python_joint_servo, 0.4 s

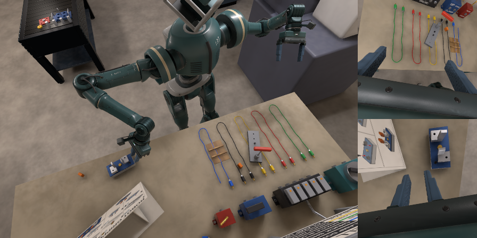R joints 49 106 -58 129 -114 90 116, 281 -524 186, 2 -49 -87, -100 -5 1, 26. L joints -11 60 53 133 -80 91 11, 343 339 321, 58 -45 -68, -42 -88 23, 110. Torso joints 484. Base. Camera 667 -466 1025, -45 22 -87, 56 83 -7
right.servo_j([0.847, 1.847, -1.005, 2.255, -1.982, 1.578, 2.028])
right.gripper.move(0.026)
left.servo_j([-0.196, 1.050, 0.922, 2.322, -1.390, 1.590, 0.184])
left.gripper.move(0.110)
torso.move(0.484)
base.move(0.000, 0.000, 0.000)

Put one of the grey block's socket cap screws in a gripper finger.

right.servo_j([0.875, 1.733, -0.879, 2.401, -1.937, 1.530, 1.602])
